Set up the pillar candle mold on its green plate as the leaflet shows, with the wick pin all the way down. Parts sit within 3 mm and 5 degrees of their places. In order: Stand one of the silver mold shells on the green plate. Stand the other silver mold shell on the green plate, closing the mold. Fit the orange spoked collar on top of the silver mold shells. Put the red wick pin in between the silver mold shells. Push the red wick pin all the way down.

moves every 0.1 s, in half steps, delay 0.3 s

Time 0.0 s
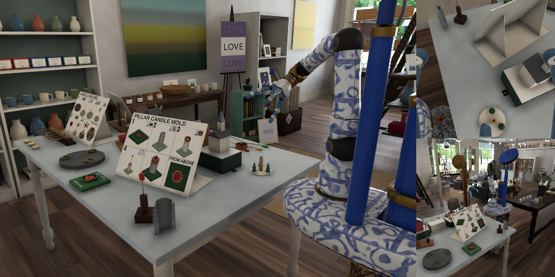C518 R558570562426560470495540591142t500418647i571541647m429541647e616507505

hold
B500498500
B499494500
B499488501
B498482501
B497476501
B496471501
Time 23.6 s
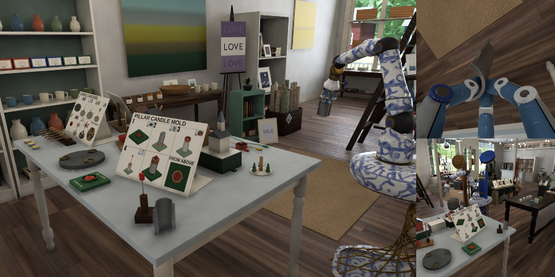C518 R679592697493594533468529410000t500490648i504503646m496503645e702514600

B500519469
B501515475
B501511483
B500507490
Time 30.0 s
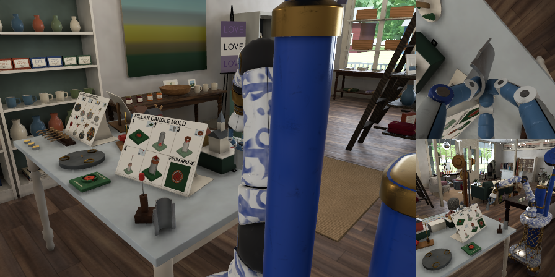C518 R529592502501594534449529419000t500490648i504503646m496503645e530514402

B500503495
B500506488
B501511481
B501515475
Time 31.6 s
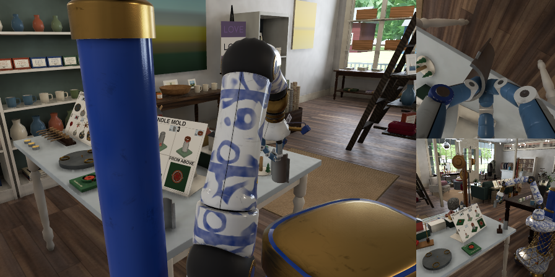C518 R556592476513594531423529444000t500490648i504503646m496503645e520514383

B504552413
B504552412
B504552411
B504551413
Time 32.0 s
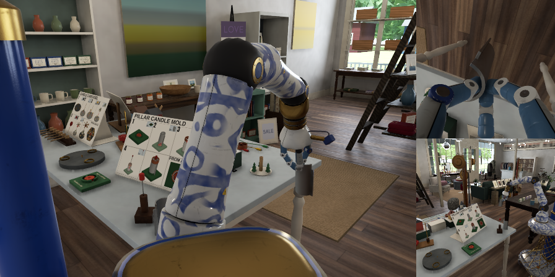C518 R569592456520594527412529463000t500490648i504503646m496503645e512514373

B504552413
B504552413
B504551415
B504548418
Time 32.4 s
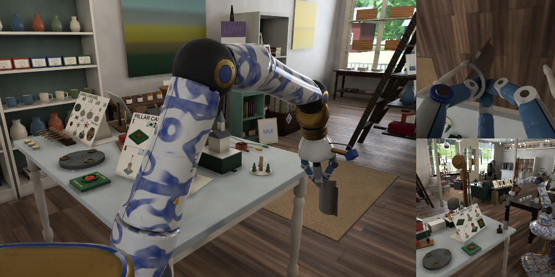C518 R576592431526594521405529487000t500490648i504503646m496503645e501514365

B504547420
B503544425
B502543428
B502539433
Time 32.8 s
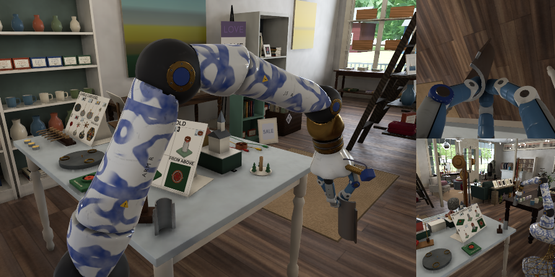C518 R577592405531594514405529511000t500490648i504503646m496503645e488514361

B502537437
B502534443
B502531449
B501528454
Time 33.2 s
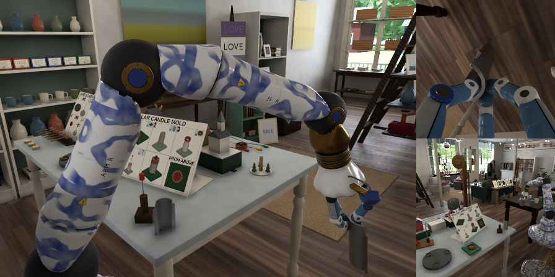C518 R574592384533594507409529531000t500490648i504503646m496503645e477514359

B501523461
B501519467
B500515474
B500511481
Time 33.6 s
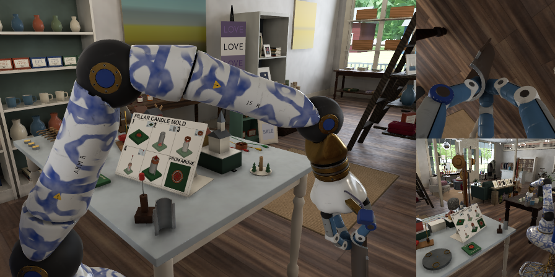C518 R568592370534594502415529544000t500490648i504503646m496503645e468514360

B500507489
B500503495
hold
hold
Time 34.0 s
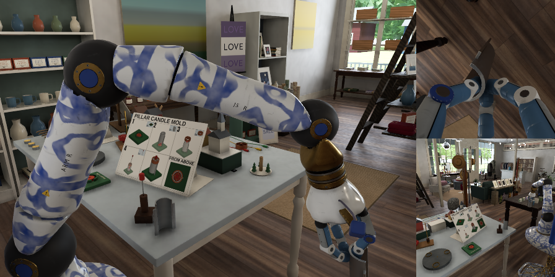C518 R564592362534594500419529551000t500490648i504503646m496503645e464514361

hold
hold
hold
hold
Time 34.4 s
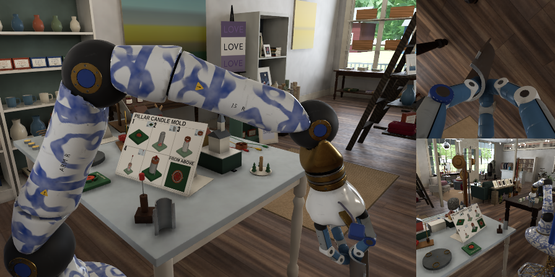C518 R564592361534594499419529551000t500490648i504503646m496503645e464514361

B500504500
B501510500
B501518499
B501525499
B501533499
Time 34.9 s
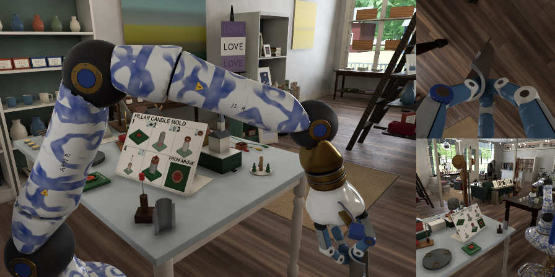C518 R564592362534594499419529551000t500490648i504503646m496503645e463514361

B502539500
B503544500
B503550499
B503554499
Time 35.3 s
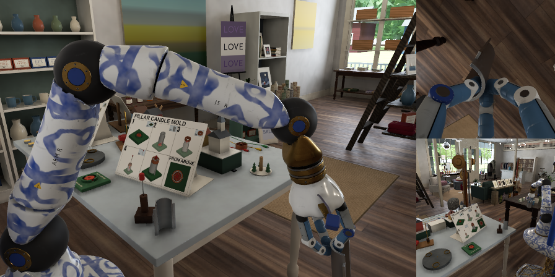C518 R557592368534594499420529552000t500490648i504503646m496503645e456514368

B503558499
B503559499
B503562499
B503561499
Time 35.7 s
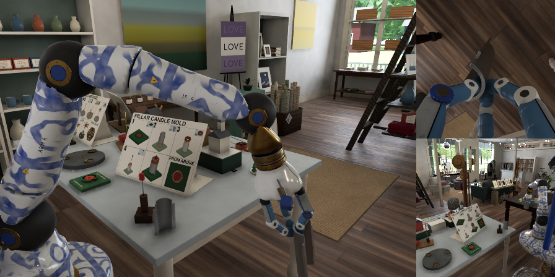C518 R543592383534594499420529552000t500490648i504503646m496503645e443514383

B503561499
B503559499
B503557499
B503552499
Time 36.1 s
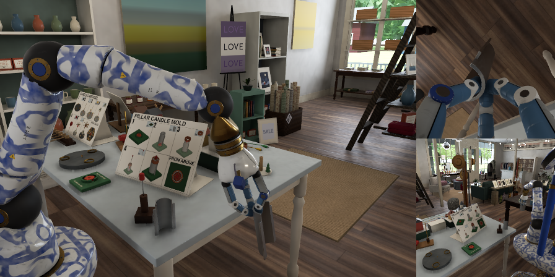C518 R525592401534594499420529552000t500490648i504503646m496503645e425514402

B502547499
B502543499
B502538499
B502530500
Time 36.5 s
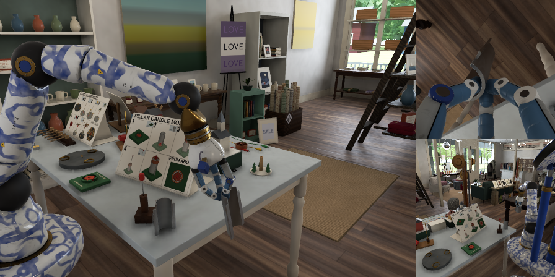C518 R509592419534594499420530552000t500490648i504503646m496503645e409514419

B501523500
B500515500
B500508500
hold
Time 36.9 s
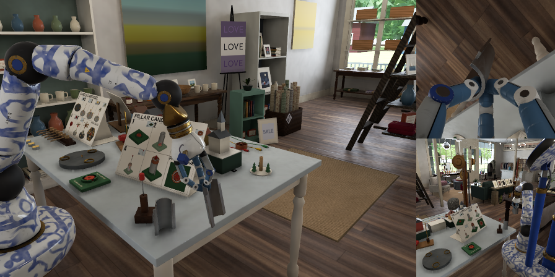C518 R498592430534594499420530552000t500490648i504503646m496503645e398514431

hold
hold
hold
hold
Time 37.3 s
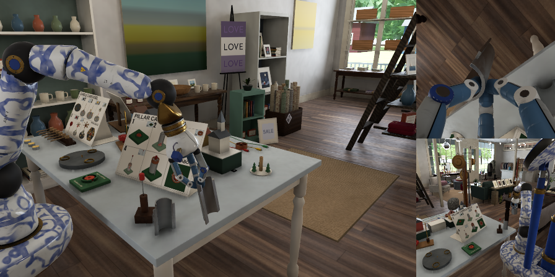C518 R495592433534594499420529552000t500490648i504503646m496503645e395514434

R492500518500496500500
R484500540500492500500
R475500566500486502500
R469498584500482502500
R461500602502478502500
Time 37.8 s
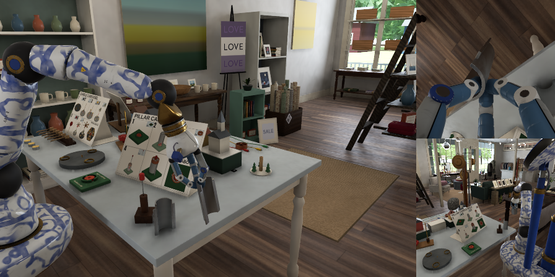C518 R495592434534594499420529552000t500490648i504503646m496503645e395514434

R457500612502476502500
R455502618502474502500
R455502616502474502500
R451502614502474502500
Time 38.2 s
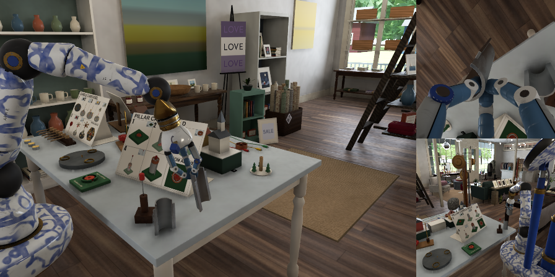C518 R489593451533594503414528541000t500490648i504503646m496503645e391512437

R447502615502474502500
R439500613500474502500
R433500607500472504500
R425502601500472504500
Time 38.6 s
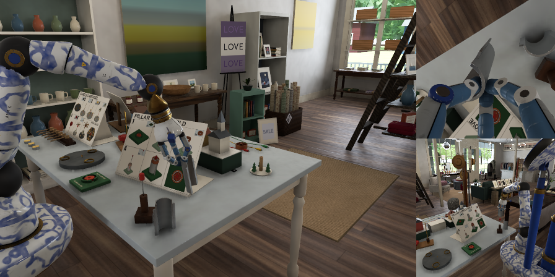C518 R479593476530595510407527525000t500490648i504503646m496503645e387511441

R419502593502472504500
R409500587502472504500
R403500579500472504500
R397500571500470504500
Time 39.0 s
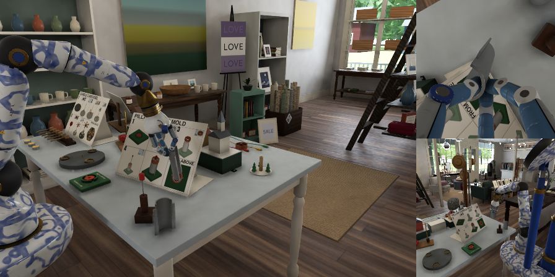C518 R464594499526595515404526506000t500490648i504503646m496503645e384510445

R393502561500472504500
R387502553500472506500
R384500545498472506500
R380500537498474506500
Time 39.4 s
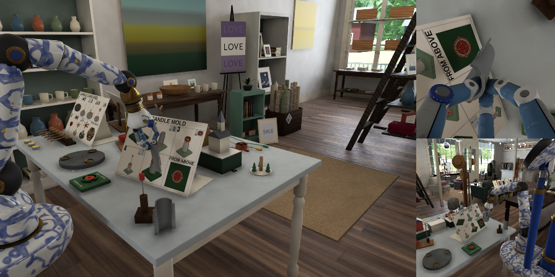C518 R444594516521596520404524486000t500490648i504503646m496503645e378509447

R378500533498474508500
R378500529500474508500
R380500529500474508500
R378502527500474508500
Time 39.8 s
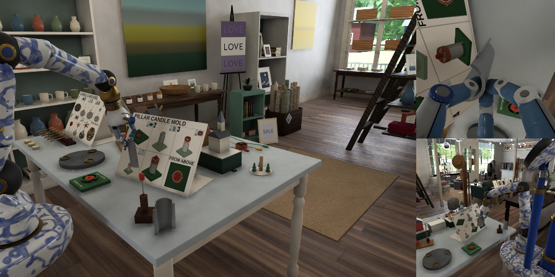C518 R419595526514597522408521467000t500490648i504503646m496503645e371507446

R378502529500474508500
R382508527500474506500
R394518525500476506500
R430540517502480506500
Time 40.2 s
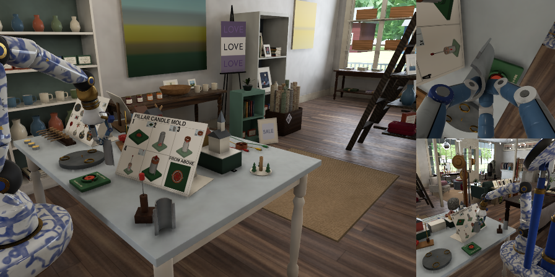C518 R393595532505597523415516450000t500490648i504503646m496503645e364507445

R466558508502486506500
R488558502
R498544500
R502524498
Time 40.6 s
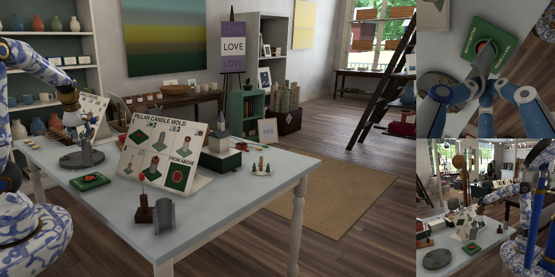C518 R371600536498597523424514436000t500490648i504503646m496503645e364507448

hold
hold
hold
hold
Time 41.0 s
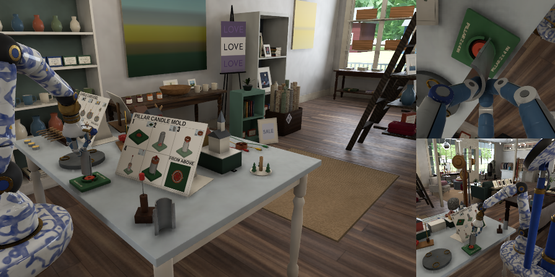C518 R370609537495597524426512434000t500490648i504503646m496503645e368508452

R498504506500498500500
R496510512
R494514516502498498500
R494512514502498498500
R496514508
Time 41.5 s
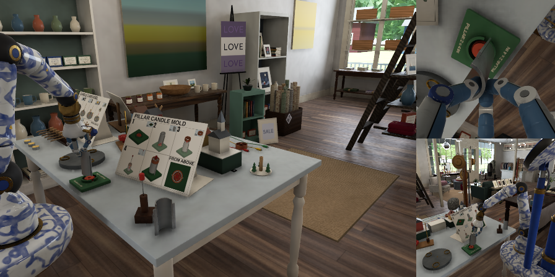C518 R370610537495597524426513434000t500490648i504503646m496503645e369508452

R500518504
R502516500
R500512498
R502508496
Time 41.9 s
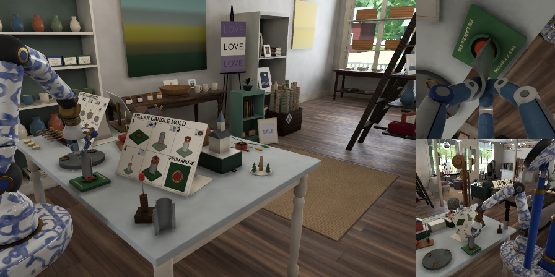C518 R368613540496597524427513433000t500490648i504503646m496503645e371509456

R502508496
R496508502494500496500
R488510508488500490500
R486512512488500488500
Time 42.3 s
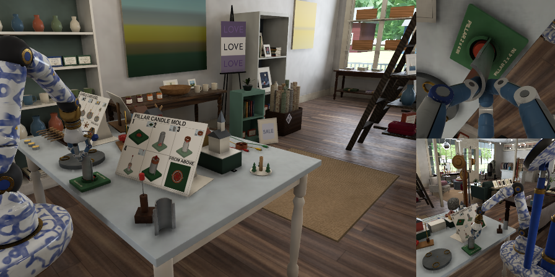C518 R369616540496597524427514433000t500490648i504503646m496503645e372510457

R488512510490500488500
hold
R498502502498500496500
hold
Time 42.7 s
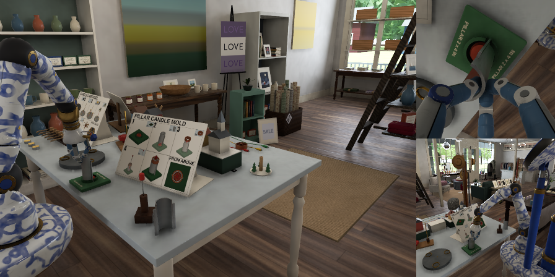C518 R367618541500598518428513432000t500490648i504503646m496503645e373511462

hold
R500502500t500511494i498495497m502495498
Rt500504498i499498499m500498499
Rt500499500i501500500m499500500
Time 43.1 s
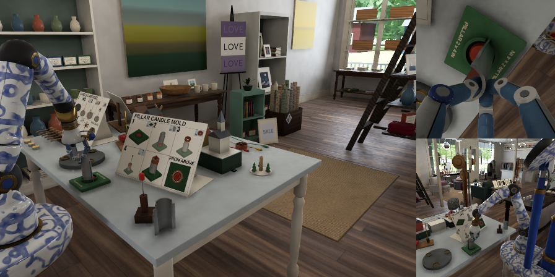C518 R366619542504599516428514432000t500490648i504503646m496503645e373512465

Rt500498500i501500500m498500500
Rt500498500i502501500m498500500
Rt500498500i503501500m497501500
Rt500495499i506503500m495503500
Rt500495499i507503501m493504501
Ri507503501m493503501
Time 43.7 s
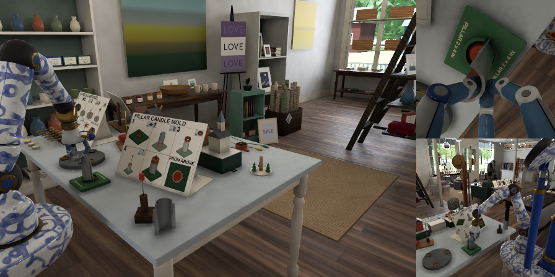C518 R366619542504599516428514432002t500488648i506505646m494504645e373512465

Rt500499500
hold
hold
R500478500t500499499i502501500m498501500
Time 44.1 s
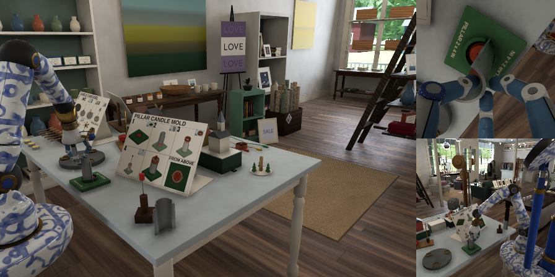C518 R366619542504599516429514431014t500483647i512507646m488508646e373512465

R500456500m498501500
R502438498500504500500t500498500
R512434496502512500500t500497500i503501500m497502500
R544440484504526500500t500492500i507504500m493504500
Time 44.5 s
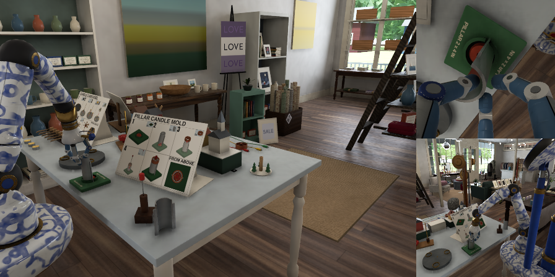C518 R366618542504599516429514431018t500483647i515508647m486508646e372512464

R578452467506536500500t500490500i509506500m491505500
R602468455506542502500i508505500
R614480451506544500500
R618486451508544500500
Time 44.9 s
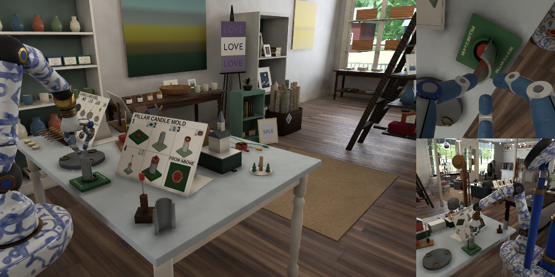C518 R370605540506598517423515439025t500479646i518510646m482510646e368509456

R616488449508544500500t500499500
R611488443506544502500
R611486439506544502500
R607486433504544502500
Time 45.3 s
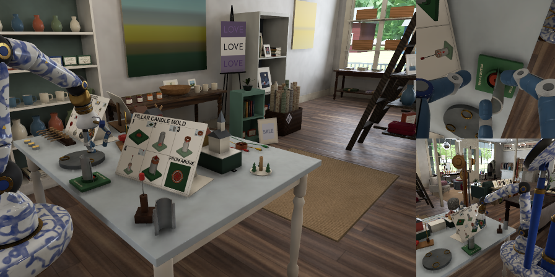C518 R393600531511597520407517466042t500471646i525515646m475514646e365507446

R601486427502544504500
R595486421500546506500
R593486415498546506500
R587486409496544506500
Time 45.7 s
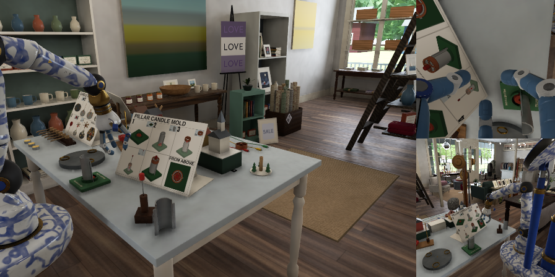C518 R417597518515597521401515498043t500470646i526515646m475514646e365507443

R581486403494544508500
R575488399490544508500
R573488397488546508500
R569490397488546506500
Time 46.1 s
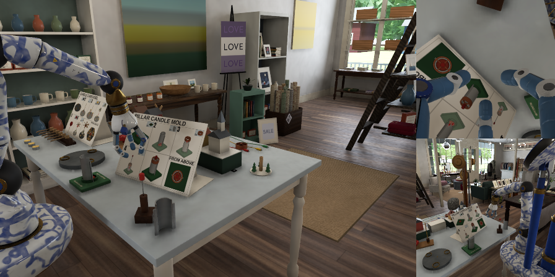C518 R437594500516598515405510530043t500470646i526515646m475514646e368507442

R567498399488546506500
R559524409488546504500
R549554428486544502500
R530572456488536502500
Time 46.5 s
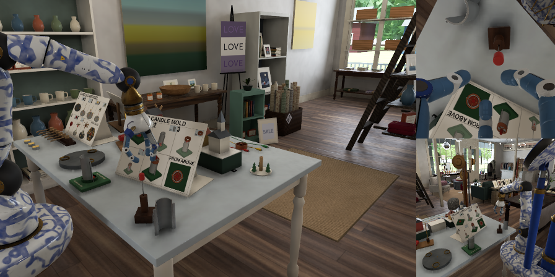C518 R452591478513599505419507559043t500470646i526515646m475514646e374507441

R512574482492524500500
R502560496
R500546500
R500524502
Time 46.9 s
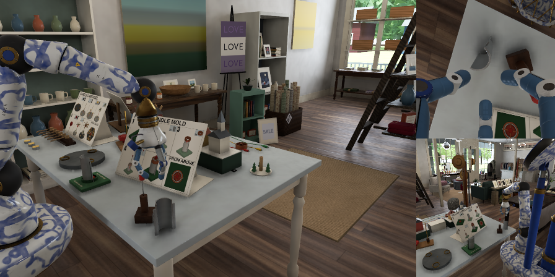C518 R462601463509599494441510580043t500470646i526515646m475514646e384510443

R498508502500500500500
hold
hold
R502512508
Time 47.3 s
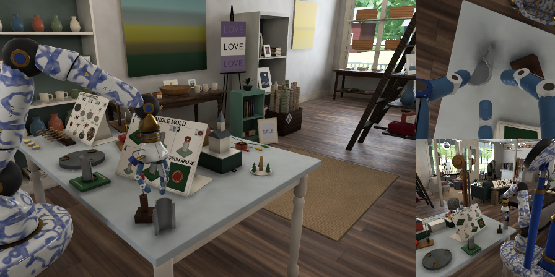C518 R463611462509599492445512582043t500470646i526515646m475514646e388512445

R504526514500502500500t500504499i495497499m504498499
R506536516t500502500i498499500m501499500
R504538512m502499500
R500538506498500498500t500504499i495497498m506497498
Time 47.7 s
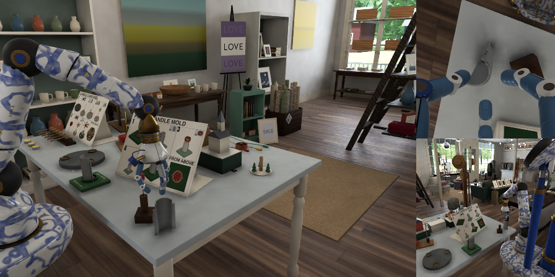C518 R463611463509599492445512583043t500470646i526515646m475514646e389512445

R500536502t500504500i497498500m503498500
R500532500t500501500i498499500m501499500
R500528500t500503499i495497499m504498499
R500516500t500499501i501500501m499501501
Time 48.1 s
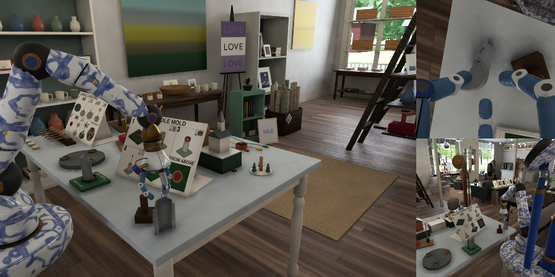C518 R464619465509599491446512583037t500473646i523513646m478513646e393514447

Rt500503499i496498499m504498499
Rt500500501i501501501m499501501
Rt500501500i498499500m501499500
Rt500504499i495497498m505497498
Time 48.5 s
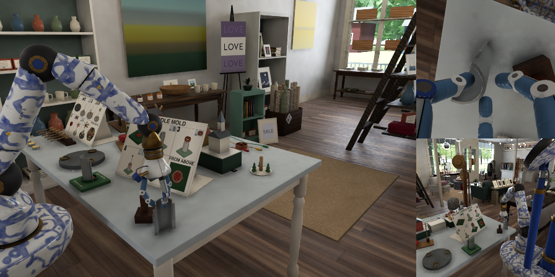C518 R464625465509599491446513583028t500476646i519511645m481511645e396515449

Rt500503501i497498501m502499501
Rt500504501i498498501m502499501
Rt500503501i499499502m501499502
Rt500505500i496498500m503498500
Rt500506500i495498500m504498500
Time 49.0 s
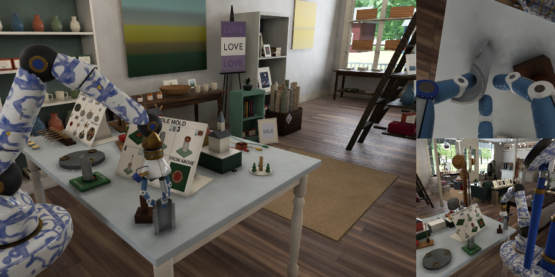C518 R464625465509599491446513583022t500479646i515509645m484509645e396515449

Rt500505500i495497500m504498500
Rt500505500i496497500m504498500
Rt500505500i495497500m504498500
Rt500505500i495497500m504497500
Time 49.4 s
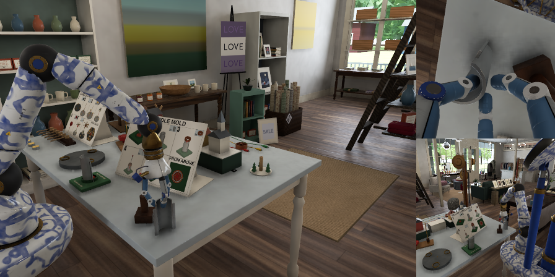C518 R464625465509599491446513583015t500484647i513508647m486508646e396515449

Rt500501500i499500500m504497500
Rm504497500
Rm503499500
Rt500507497i493495496m504498497
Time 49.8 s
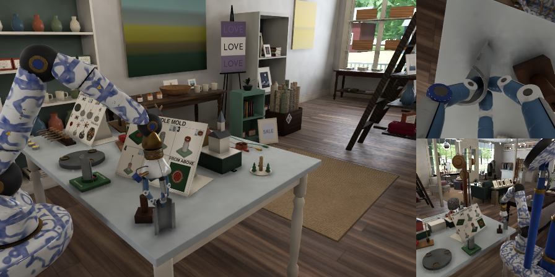C518 R464625465509599491446513583005t500489647i508505647m490506647e396515449

Rt500511495i489493494m508495494
Rt500513494i486491492m510493492
hold
hold
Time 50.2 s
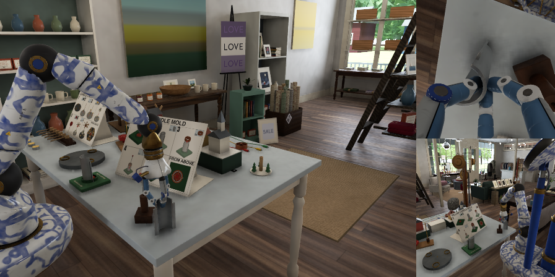C518 R464625465509599491446513583003t500489647i508505647m493505647e396515449

R500478500
R500456500m510493494
R500438500
R500432500
